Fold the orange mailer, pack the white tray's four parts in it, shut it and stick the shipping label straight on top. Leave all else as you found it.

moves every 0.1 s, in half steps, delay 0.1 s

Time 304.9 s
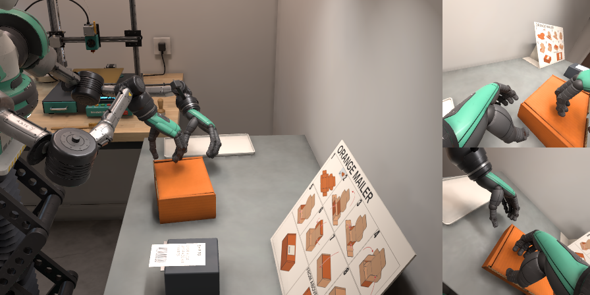C525 R462647567492600499598509520034t516522624i521572626m504571625r487571621l472573609e421609479 L481654594481575437405502531060t515490625i521416625m504415625r487414621l472414609e387627657

R517458386507478485500t500501500i500498500e449466378 L436426490545492472500t500495500i500504500m500503500
R520466378507476485500t500510498i500495499m500496499 L433434462551490472500t500500499i500501501m500501500r500501500
R525468379507474485500t500501500i500499500m500499500 L433438452552490470500t500498500i500502501
R525472379507474485500t500499500 L437438454553492468500i500499500m500501500
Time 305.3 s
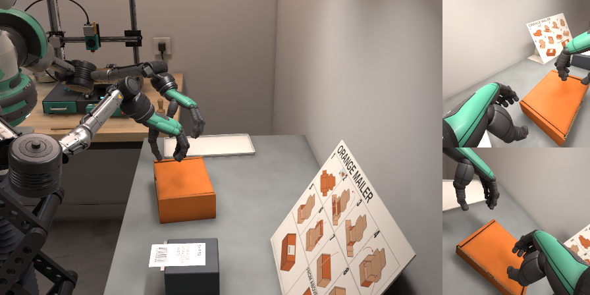C525 R466640546501600502594498534026t515527624i521568625m504568625r487570621l472572609e413604461 L470642591498592461404510527056t515489624i521418626m504417625r487417621l472415609e381621666

R525470382508476483500 L435438456552492467500
R524470381508476483500m500501500 L443444462544492474500
R524470381508476483500 L467466477525494484500
R522474395506480487500
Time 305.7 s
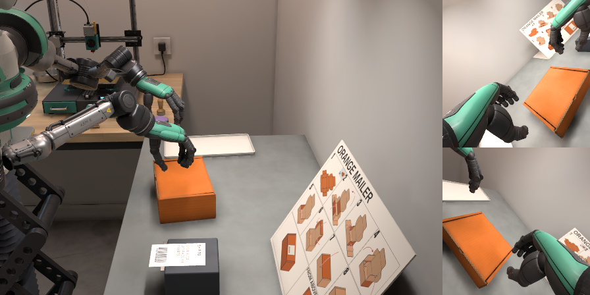C525 R472633519513599509584484551030t515524624i521569625m504569625r487570621l472572609e389593438 L458631584520598494406521526056t515489625i521418625m504418625r487417621l472415609e387619664

R515484440502490491500
hold
R500500503500500500500
L499500502
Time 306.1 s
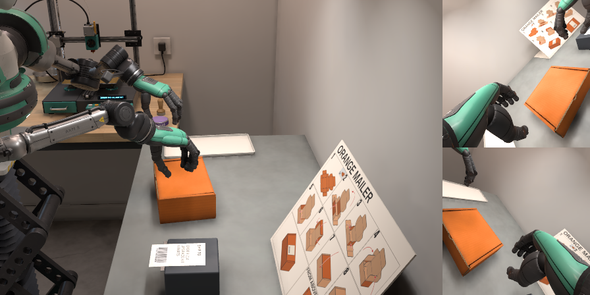C525 R474631512517598511581480555030t515524624i521569625m504569625r487570621l472572609e384589435 L458631584520598495406521526056t515489625i521418625m504418625r487417621l472415609e387619664

hold
hold
hold
B493498495
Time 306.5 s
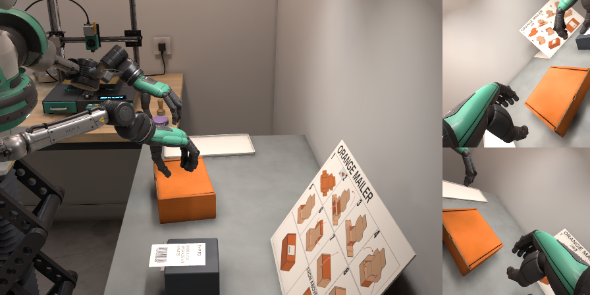C525 R474631512516598511581480555030t515524624i521569625m504569625r487570621l472572609e384589435 L458631584520598495406521526056t515489625i521418625m504418625r487417621l472415609e387619664

B479496484
B463493473
B453491467
B453491467
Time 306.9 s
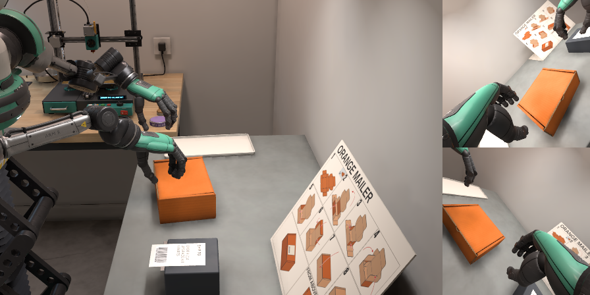C525 R459632501517598510585481550030t515524624i521569625m504569625r487570621l472572609e364589430 L449631574519598493407520532056t515489625i521418625m504418625r487417621l472415609e381619658

B463493473
B480496485
hold
hold
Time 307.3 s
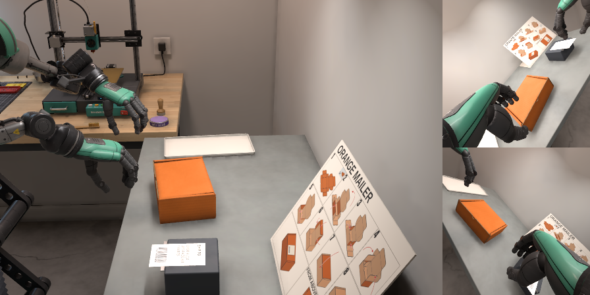C525 R443631492518598509587479545030t515524624i521569625m504569625r487570621l472572609e347589427 L436630566520598493409521537056t515489625i521418625m504418625r487417621l472415609e376619653

hold
hold
hold
hold
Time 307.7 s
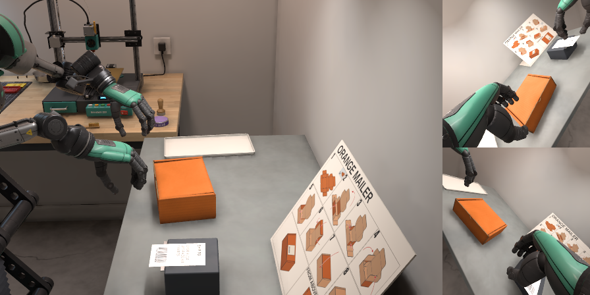C525 R446631493518598509587480545030t515524624i521569625m504569625r487570621l472572609e348589427 L438631566519598493409521537056t515489625i521418625m504418625r487417621l472415609e377619653

hold
hold
hold
hold
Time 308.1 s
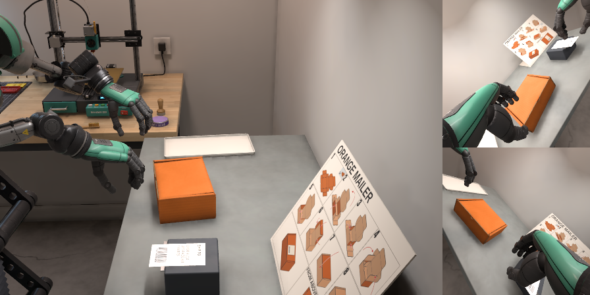C525 R446632493517598509587480545030t515524624i521569625m504569625r487570621l472572609e348589427 L439631567519598492409521537056t515489625i521418625m504418625r487417621l472415609e376619653

R488504486501514486500
R480512474502530471500
R472518470503536464500
R474518474503534464500
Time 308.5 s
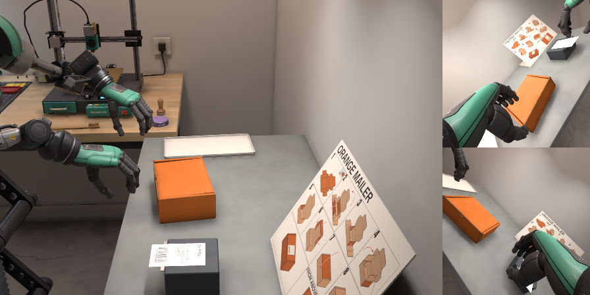C525 R443634488534594506589466531030t515524624i521569625m504569625r487570621l472572609e339586425 L438631566519598492409521537056t515489625i521418625m504418625r487417621l472415609e376619653

R479518475505532465500
R480522474505534465500
R480528471504538463500
R478536470504540457500
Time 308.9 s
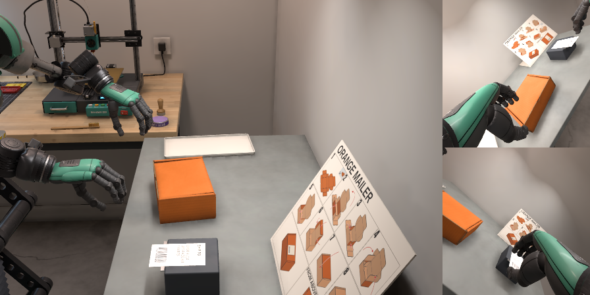C525 R439638483556583498583444508030t515524624i521569625m504569625r487570621l472572609e334585424 L438631567519598492409521537056t515489625i521418625m504418625r487417621l472415609e376619653

R475548467505544453500
R473558466506546451500
R480546477503534464500
hold
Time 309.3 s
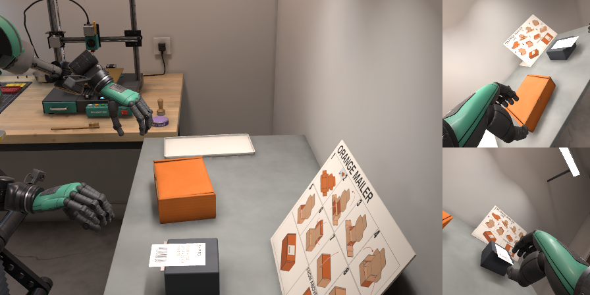C525 R435647476576563482561422485030t515524624i521569625m504569625r487570621l472572609e338598427 L438631566519598493409521537056t515489625i521418625m504418625r487417621l472415609e376619653

hold
hold
R530518485
R559536471500502500500
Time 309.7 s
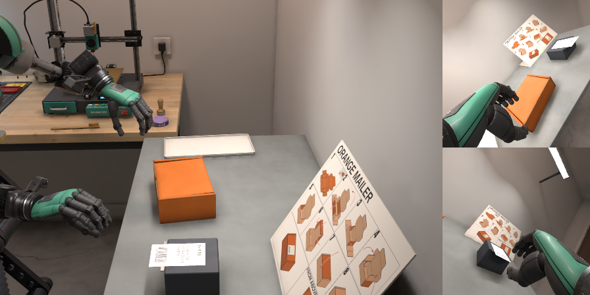C525 R437649475576562480560421485030t515524624i521569625m504569625r487570621l472572609e339600427 L438631567520598492409521537056t515489625i521418625m504418625r487417621l472415609e376619653

R576542463
R574538465
R567526471
R556516478e528516512
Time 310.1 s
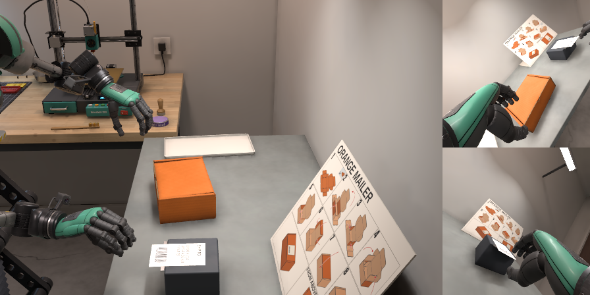C525 R450656469576562480560421484030t515524624i521569625m504569625r487570621l472572609e343605430 L439631566519598493409521537056t515489625i521418625m504418625r487417621l472415609e376619653

R549506483
R547502486
R547500489
R543500488
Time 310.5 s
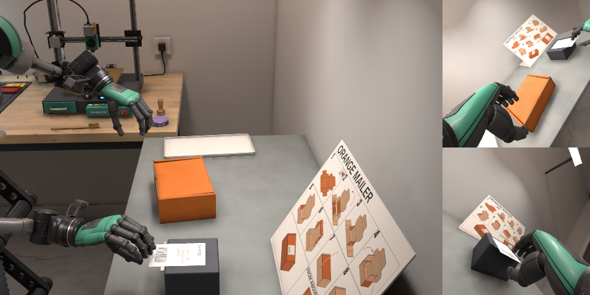C525 R460657465576562480559421484030t515524624i521569625m504569625r487570621l472572609e348608432 L438631566519598493409521537056t515489625i521418625m504418625r487417621l472415609e376619653

R526500493
hold
hold
hold
hold
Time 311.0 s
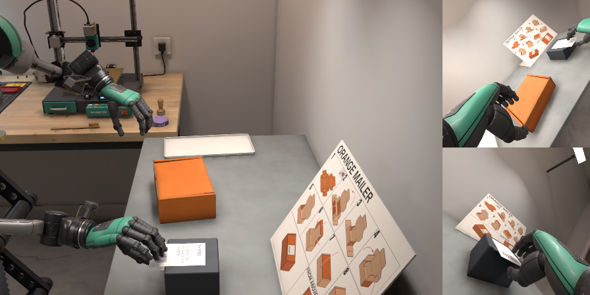C525 R465657464576562480560421484030t515524624i521569625m504569625r487570621l472572609e351610434 L438631566519598492409521537056t515489625i521418625m504418625r487417621l472415609e376619653

hold
Rt500504500i500495500m500495500r500495500l500495500
hold
Rt500504500i500495500m500495500r500495500l500495500
Rt500503500i500495500m500495500r500495500l500494500
Rt500503500i500495500m500495500r500495500l500494500
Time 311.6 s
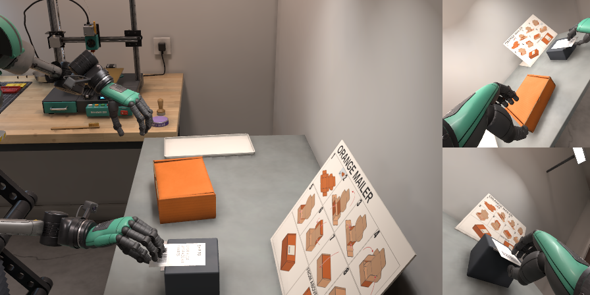C525 R465657464576562480560421484021t515528624i521564626m504564625r487564621l472566609e351610434 L438631566519598492409521537056t515489625i521418625m504418625r487417621l472415609e376619653

Rt500503500i500494500m500495500r500495500l500494500
Rt500504500i500494500m500495500r500495500l500494500
Rt500504500i500494500m500495500r500495500l501494500
Rt500504500i500494500m500495500r500495500l501494500
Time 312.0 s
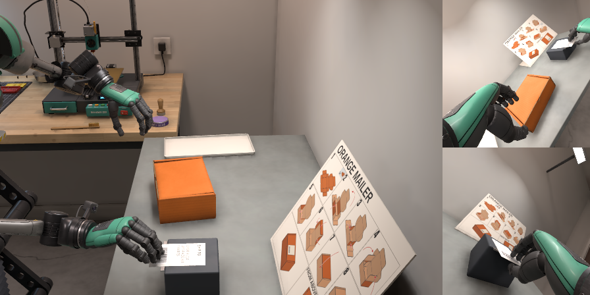C525 R465657464576562480560421484011t515532624i521557626m504558625r487559622l472559609e351610434 L438631566519598492409521537056t515489625i521418625m504418625r487417621l472415609e376619653

Rt499504500i500495500m500495500r500495500
Rt500501500i500497499m500499500r500495500l500497500
Rt501515495i499491496m501496497r500494500l500496500
Rt503529487i498484492m501492495
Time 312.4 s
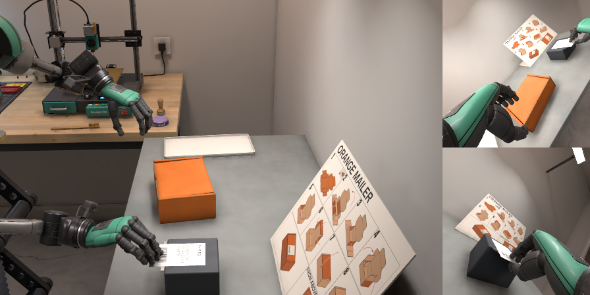C525 R465657464576561480559421484005t515534625i521552626m504554626r487552622l473552610e351610433 L438631567519598492409521537056t515489625i521418625m504418625r487417621l472415609e376619653

Rt505538479i498480489m501490494
Rt505536481r502492497
Ri500479489m500489495r503490495l500499500
Ri499479490m500489495r503489495
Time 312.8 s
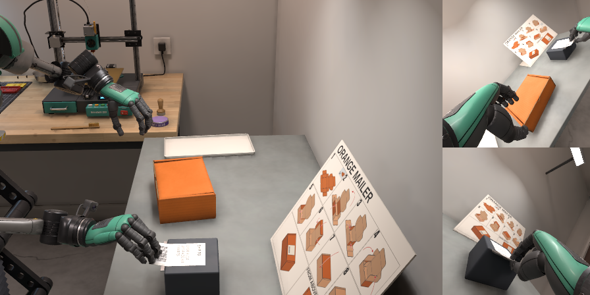C525 R465656464577560479558420485000t515539623i520551625m505553624r486552623l473550610e351610434 L438631567520598492409521536056t515489625i521418625m504418625r487417621l472415609e376619653

hold
Rr502490495
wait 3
R500508500
R500504500
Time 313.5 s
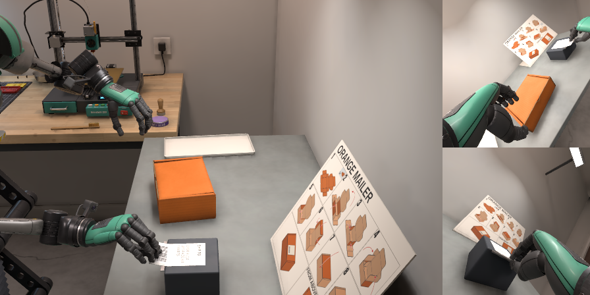C525 R465656464577560479558420485000t515539623i520550625m503553625r488551622l473549610e351610433 L438631567520598492409521536056t515489625i521418625m504418625r487417621l472415609e376619653

R500496500
R503488500
R503476500
R504464501i499482490m501491495r501491495
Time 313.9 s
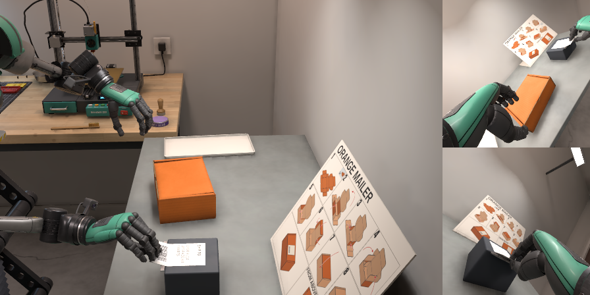C525 R465655464577561479559421485000t515539623i520549625m503552624r488551622l473549610e351609433 L438631566519598493409521537056t515489625i521418625m504418625r487417621l472415609e376619653

R504454501
R506440499t505530484i498479489r500498499
R496430499t504527485i498477488m502491495r499502501
R480428499t503523489i498477489m502492496
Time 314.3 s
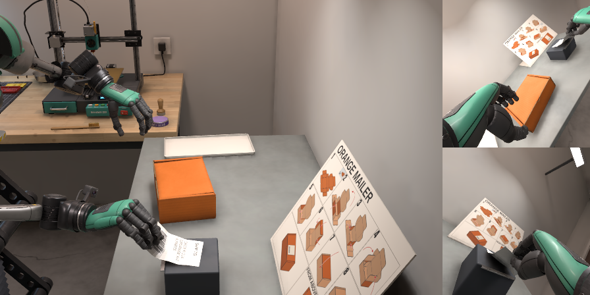C525 R466646464576562480559421484000t516544621i521552626m503551624r489543618l473549610e350605431 L438631566519598492409521537056t515489625i521418625m504418625r487417621l472415609e376619653

R474442500t501513495i497481491m501497499r499502501
R484468500t501512495
Rm500497498r500501501
hold
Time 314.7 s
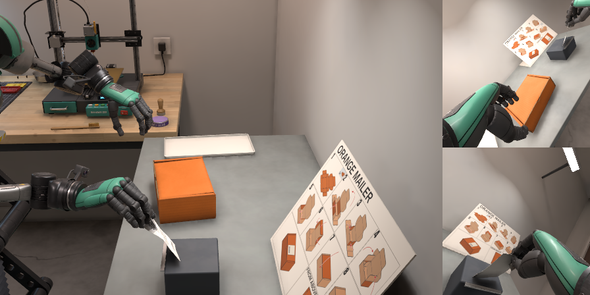C525 R462634464576562480560421484000t516546621i523552626m504549624r488546619l473549610e346599428 L438631566519598492409521537056t515489625i521418625m504418625r487417621l472415609e376619653

hold
Rt502515494i496479491m500495498r500499500
R498496506
R493472538501500498500e512502504
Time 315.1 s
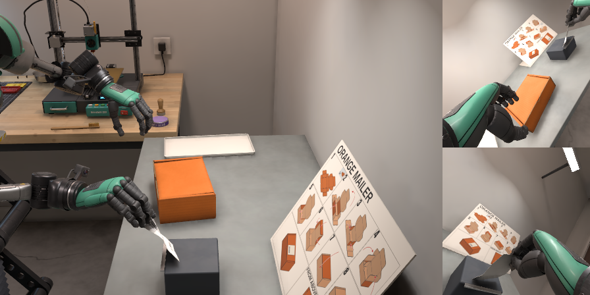C525 R463634464576562480560421484000t516545622i522551626m504548624r488546620l473549610e346599428 L438631566519598492409521537056t515489625i521418625m504418625r487417621l472415609e376619653

R493452576504502495500t503517492i497479490r500499500e528512510
R502460609506504492500t503520490i497478489m501495497e554540528
R514484626507504491500i497478489 L509500505502502501500
R522498636507504491500t504521490i497477489r500499499 L548502520505516507500
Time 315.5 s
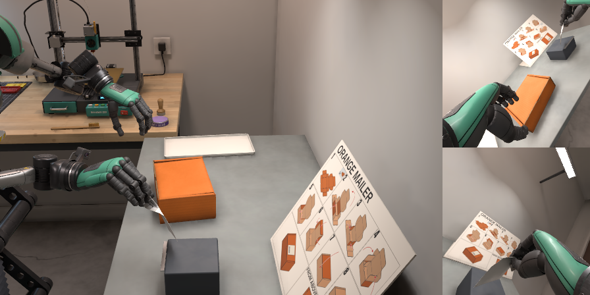C525 R462627481578559481556420481000t515545622i521551626m503548624r488545620l473549610e356606434 L438631566519598493409521537056t515489625i521418625m504418625r487417621l472415609e377619653

R522500636509504489500t504522490i497476488m501493497 L589504536507532513500
R522500636510504490500t504522489e579566594 L616504547509540517500
R522500636510502490500t504523488i496475487m501493496e575554601 L619502546509542517500
R522498636509502489500t505526486i496474486m502492495e569546612 L615508538513546513500
